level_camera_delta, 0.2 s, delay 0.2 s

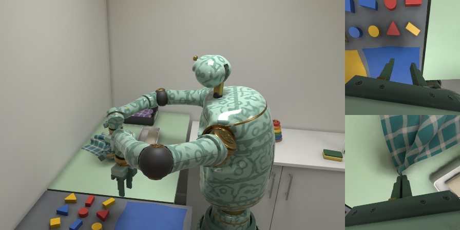R -253 813 1335, 0 100 1, 54 -1 84, 3. L -156 734 956, 0 100 0, 39 0 92, 43. Base. Camera 857, 1 40 91, 100 -3 0

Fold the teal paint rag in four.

R504498426499519500497 L501502485500496501500 B500500500
